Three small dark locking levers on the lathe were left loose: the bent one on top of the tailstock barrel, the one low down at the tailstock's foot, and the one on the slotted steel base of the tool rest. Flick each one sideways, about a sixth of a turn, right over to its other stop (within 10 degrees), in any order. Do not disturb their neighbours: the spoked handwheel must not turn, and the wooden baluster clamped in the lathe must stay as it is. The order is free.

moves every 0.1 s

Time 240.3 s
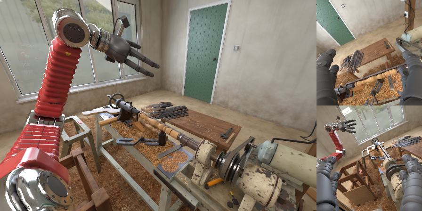C525 R598535284433512573571540558126t518426647i518574647m482574647r482426647e609596204 L484511381567537564551541424126t518574647i518426647m482426647r482574647e404560341

R499499499 L499499499
Lt500492503i500504502m500504502r500496502
Lt500463510i500514506m500514506r500486506
R500498500 Lt500431507i500537510m500537510r500463510
Lt500409489i500557507m500557507r500443507
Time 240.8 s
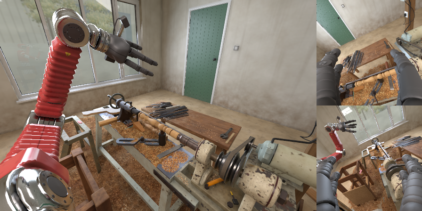C525 R598536284433512573571540558126t518426647i518574647m482574647r482426647e609596204 L484511380567537564551541424083t518538657i518439652m482439652r482561652e404560341

Lt500423476i500546504m500546504r500454504
Lt500456479i500527500m500527500r500473500
Li500514499
Lt499487490i500520498m500509498r500491498
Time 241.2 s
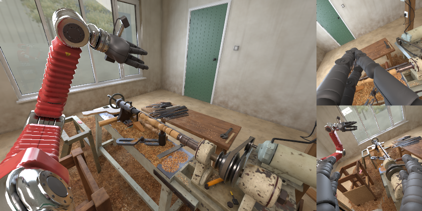C525 R598535284433512573571540558126t518426647i518574647m482574647r482426647e609595204 L484511380567537564551541424000t518477644i518468658m482484656r482516656e404560341

Lt495496496i500527489m500511490r500489490
Lt488511501i500525472m500509474r500491474
Lt484521502i500519457m500499459r500501459
Lt487520501i500513460m500496464r500504464
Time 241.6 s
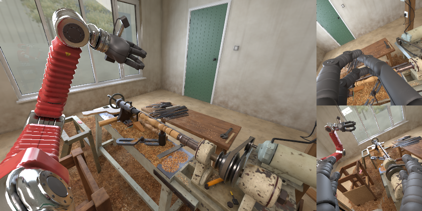C525 R598535284433512573571540558126t518426647i518574647m482574647r482426647e609595204 L484511380567537564551541424000t506488645i518485638m482494633r482506633e404560341

Lt496509500i500502475m500498477r500502477
Lt497505499i500496490m500498493r500502493
Li500498495m500497497r500503497
Lt499502500m500497497r500503497
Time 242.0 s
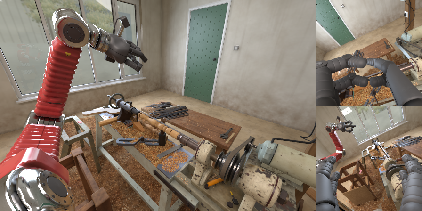C525 R598535284433512573571540558126t518426647i518574647m482574647r482426647e609595204 L484511380567537564551541424000t500501646i518488611m482491611r482509611e404560341

L499500500499499500500t500501501i500500498
L497504501497497499500t500500501i500501499
L495509502494494498500
L493513503491491497500t500498500i500501499
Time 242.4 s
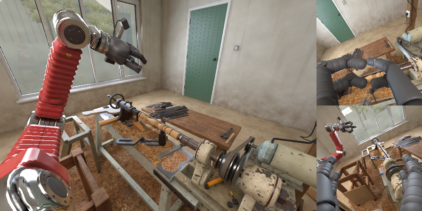C525 R598535284433512573571540558126t518426647i518574647m482574647r482426647e609595204 L483513381565539566554537425000t500501647i518488609m482489608r482511608e404561341

L492516504489488497500t500499500
L491518504488487497500
L491519505487487497500
L491519505487487497500
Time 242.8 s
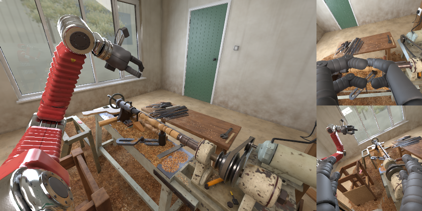C525 R598535284433512573571540558126t518426647i518574647m482574647r482426647e609595204 L479521383555547569569521430000t500500647i518489608m482489608r482511608e404563340

L491519505487487497500
L491518504487487497500
L491517504487487497500
L491517505487486497500
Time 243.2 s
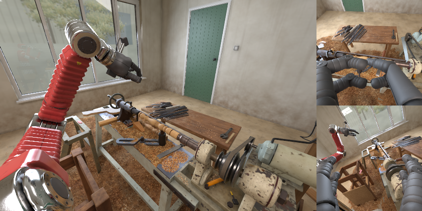C525 R598535284433512573571540558126t518426647i518574647m482574647r482426647e609595204 L475530385544558568582505442000t500500647i518489608m482489608r482511608e404563340

L491517505487487497500
L492518504488487497500
L492518505488487497500e495497497
L491518505487487497500e493494496
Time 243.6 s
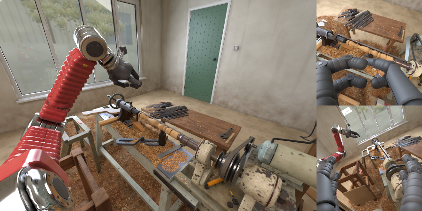C525 R598535284433512573571540558126t518426647i518574647m482574647r482426647e609595204 L472539388534569564591492460000t500500647i518489608m482489608r482511608e403563339

L491518505487487497500e493495496
L491521505488486497500e496499497
L491522506489486496500e496503496
L492523506489486496500e496506496
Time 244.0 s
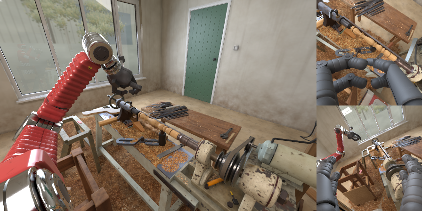C525 R598535284433512573571540558126t518426647i518574647m482574647r482426647e609595204 L468548390526578557596482480000t500500647i518489608m482489608r482511608e400562338

L492525506490485495500e496506495
L492526506491485495500
L492528506491485496500e498509496
L493530506491484495500e495508494
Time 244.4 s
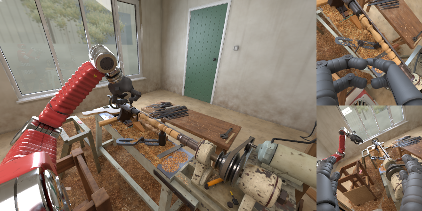C525 R598536284433512573571540558126t518426647i518574647m482574647r482426647e609596204 L465560393520584550596474505000t500500647i518489608m482489608r482511608e399566336

L493530506493484495500e495509493
L493530506494483495500e496509493
L494531506494483495500e496509493
L494533506494483495500e497511493
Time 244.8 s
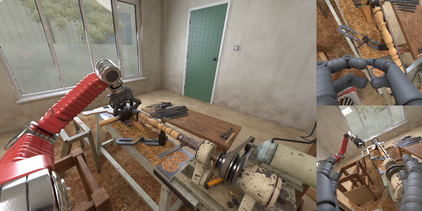C525 R598535284433512573571540558126t518426647i518574647m482574647r482426647e609595204 L462574395515588545590469531000t500500647i518489608m482489608r482511608e397570333

L495533506495483495500
L495533506496483495500
L496533506497483495500
L495534506496483495500
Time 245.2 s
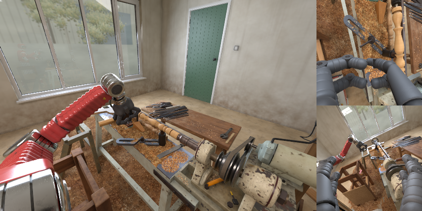C525 R598536284433512573571540558126t518426647i518574647m482574647r482426647e609596204 L460589398510590543576466555000t500500647i518489608m482489608r482511608e397576330

L495533506496483495500
L495533506497483495500
L496533506497483495500
L496531505497484496500
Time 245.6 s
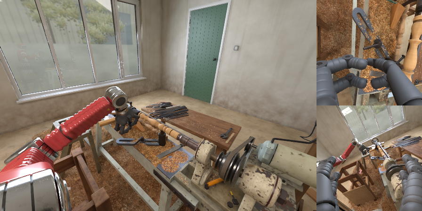C525 R598536284433512573571540558126t518426647i518574647m482574647r482426647e609596204 L458604401506592540557464574000t500500647i518489608m482489608r482511608e398582328

L497524504497488496500
L497518503498491497500
L498510502499494498500
hold
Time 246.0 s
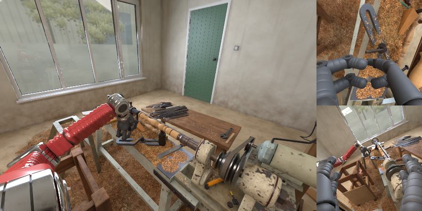C525 R598536284433512573571540558126t518426647i518574647m482574647r482426647e609596204 L457612402505593537544465582000t500500647i518489608m482489608r482511608e399585327

hold
hold
hold
hold
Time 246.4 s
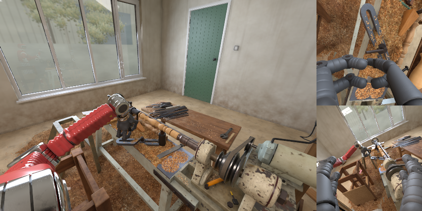C525 R598536284433512573571540558126t518426647i518574647m482574647r482426647e609596204 L457612402505593537544465583000t500500647i518489608m482489608r482511608e399585327

L499498499
L499497499
hold
hold
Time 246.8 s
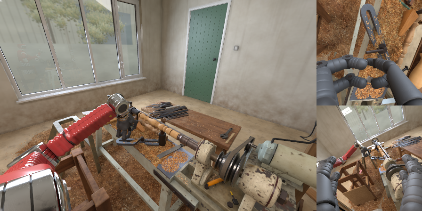C525 R598536284433512573571540558126t518426647i518574647m482574647r482426647e609596204 L457612402505593537544465583000t500500647i518489608m482489608r482511608e399585327

L500500500
L500507503
L500516506
L500527509
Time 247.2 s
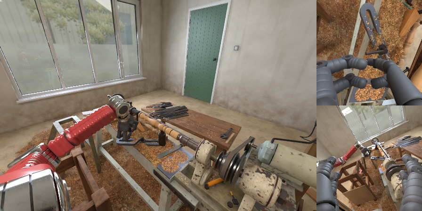C525 R598536284433512573571540558126t518426647i518574647m482574647r482426647e609596204 L457615404505593537544465583000t500500647i518489608m482489608r482511608e399586327

L500533512
L500534513
L500532512
L501526510
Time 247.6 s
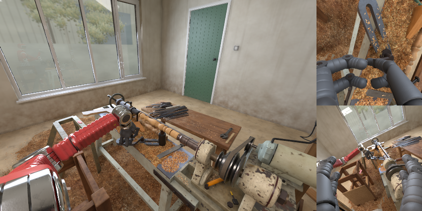C525 R598536284433512573571540558126t518426647i518574647m482574647r482426647e609596204 L457630409504593537544465583000t500500647i518489608m482489608r482511608e401589326

L501520507
L502515506
L503513503500500501500
L509508498
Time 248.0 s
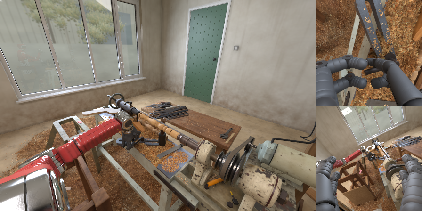C525 R598536284433512573571540558126t518426647i518574647m482574647r482426647e609596204 L458638412504593537544465583000t500500647i518489608m482489608r482511608e403591327

L516502492
L520499490e508508501
L524499490
R500499499 L526498492
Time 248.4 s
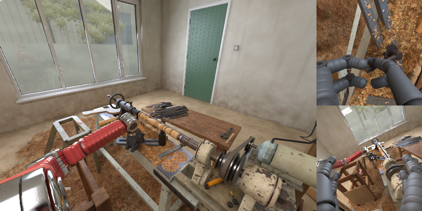C525 R598535284433512573571540558126t518426647i518574647m482574647r482426647e610596204 L465639409503593537544465583000t502499647i518489608m482489608r482511608e407593328

L527498496
L528498500t497501500
L527499503
L524499506t497503500
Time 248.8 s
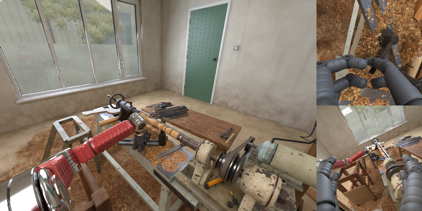C525 R598535284433512573571540558126t518426647i518574647m482574647r482426647e610596204 L476639409503593537544465583000t501497646i518489608m482489608r482511608e414595332

L521500507
L519499508t497504500
L516500507t497507502
L513502505
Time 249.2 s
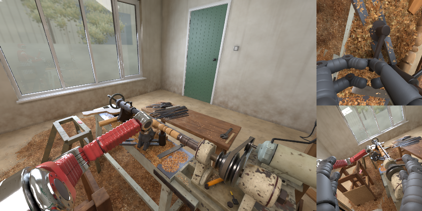C525 R598535284433512573571539558126t518426647i518574647m482574647r482426647e610596204 L481638412503593537544465583000t501487641i518489608m482489608r482511608e421596336

Lt497518506
L508503501t497520506
Lt497521506
L507502501t497522506
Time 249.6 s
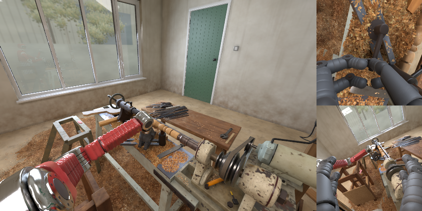C525 R598535284433512573571539558126t518426647i518574647m482574647r482426647e610596205 L482638413503593537544465583000t502487640i518489608m482489608r482511608e421596336

L502498498t496524507
L496492495500501499500t496525507
L486485492t496520506e483495494
L478480492501501500500t497514504
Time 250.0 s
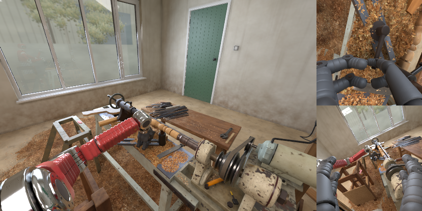C525 R598535284433512573571540558126t518426647i518574647m482574647r482426647e609595204 L479635410504593538544465582002t500506646i518489608m482489608r482511608e416595334

L473481498503501502500t498503501
L471485508506502503500t500494500
L469490521510503505500t500492499
L468494531513503506500t501493499
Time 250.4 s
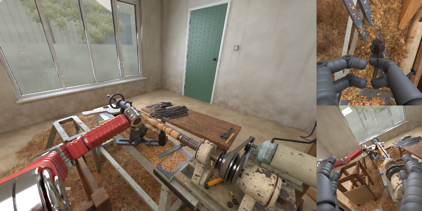C525 R598535284433512573571540558126t518426647i518574647m482574647r482426647e609595204 L467629413502589545548460578000t499505648i518489608m482489608r482511608e407589331

L466496536515503507500
L466496538515504508500t501497499e491495495
L467497540515504508500t500498500
L471500540514504507500
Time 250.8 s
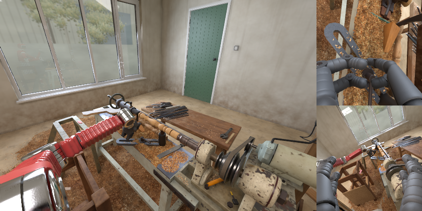C525 R598536284433512573571539558126t518426647i518574647m482574647r482426647e609596204 L453628430496578563557450566000t500500647i518489608m482489608r482511608e403587330

L477506541512503506500
L485509540510503505500
L492512538508502503500
L496514536507501502500
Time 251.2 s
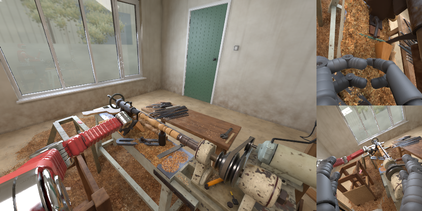C525 R598536284433512573571540558126t518426647i518574647m482574647r482426647e609596204 L446631448493567574563446555000t500500647i518489608m482489608r482511608e408588333

L499512529505501502500
L500508521504501502500
L501503511
hold
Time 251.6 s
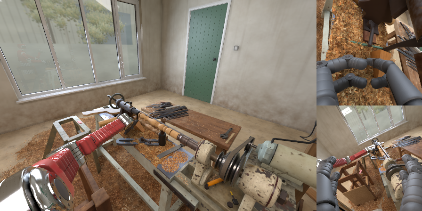C525 R598536284433512573571540558126t518426647i518574647m482574647r482426647e609596204 L445635457492563577565445552000t500500647i518489608m482489608r482511608e417591337

hold
hold
L500501507
L500504514500500499500
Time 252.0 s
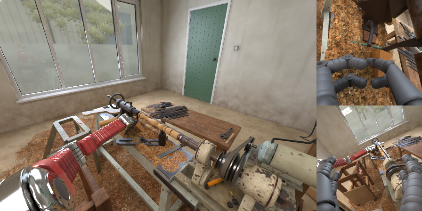C525 R598536284433512573571540558126t518426647i518574647m482574647r482426647e609596204 L446636458492563577565445552000t500500647i518489608m482489608r482511608e418591337

L500506519
L499507521
L496504521
L494503517
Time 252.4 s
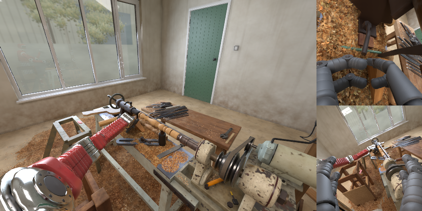C525 R598536284433512573571540558126t518426647i518574647m482574647r482426647e609596204 L445639467493563577565444552000t500500647i518489608m482489608r482511608e429590343

L491501511
L488501506
L484499499e489495500
L480499493e478496495
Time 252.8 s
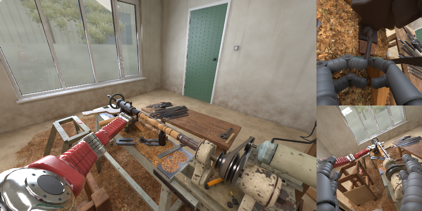C525 R598536284433512573571540558126t518426647i518574647m482574647r482426647e609596204 L440640470493563577565444552000t500500647i518489608m482489608r482511608e430588345

L477498491
L474498492
L472498495t501494498
L472497498
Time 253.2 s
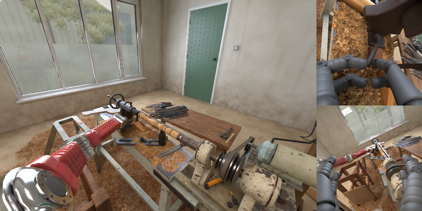C525 R598536284433512573571540558126t518426647i518574647m482574647r482426647e609596204 L432640467493563577565444551000t499504648i518489608m482489608r482511608e422587342

L472498501t502493497
L472498503t502493497
L473498505t502493497
L476498506
